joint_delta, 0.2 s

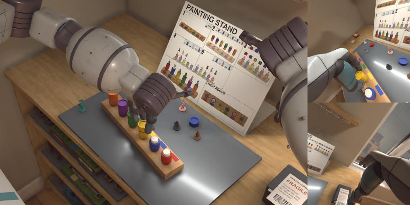R joints 105 55 -92 115 54 -74 72, 705 -207 401, 12 1 -99, 99 -10 12, 119, tips 21 -14 152, 30 130 154, 6 130 155. L joints 80 39 -96 112 52 -112 152, 568 179 104, 1 0 -100, -22 -98 0, 37, tips 22 -29 153, 33 -87 154, 9 -87 154. Torso joints 561. Camera 55 -473 997, 46 55 -70, 76 -64 0

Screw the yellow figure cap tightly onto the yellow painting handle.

Rt500500500i500500500m500500500 L499499501497505497498501t500500500i500499500m500499500
